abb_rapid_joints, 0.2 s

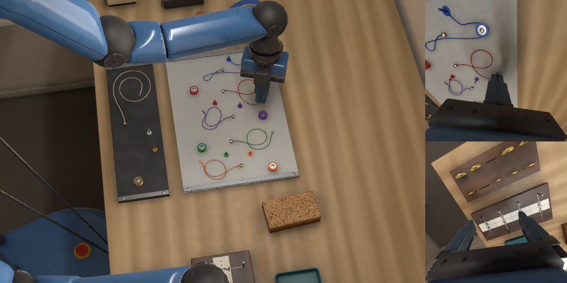R joints -4 8 100 0 -109 4, 482 -187 93, 0 0 -100, 0 100 0, 94. L joints 19 27 61 9 -92 -117, 558 348 27, -2 -17 -98, 99 -13 0, 2. Torso joints 727. Base. Camera 538 -501 1372, -5 47 -88, 100 7 -2
T_ROB_R: MoveAbsJ [-4.0,8.4,100.3,0.0,-108.7,4.1], vmax, fine, tool0;
T_ROB_R: g_MoveTo 94.0;
T_ROB_L: MoveAbsJ [19.5,26.6,61.5,9.0,-92.5,-116.8], vmax, fine, tool0;
T_ROB_L: g_MoveTo 1.5;
Set_torso [726.6];
Set_base [0.0,0.0,0.0];

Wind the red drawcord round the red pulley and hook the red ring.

T_ROB_R: MoveAbsJ [-4.0,8.4,100.2,0.0,-108.7,4.2], vmax, fine, tool0;
T_ROB_L: MoveAbsJ [19.5,26.8,61.5,9.1,-92.8,-116.7], vmax, fine, tool0;
T_ROB_L: g_MoveTo 0.0;
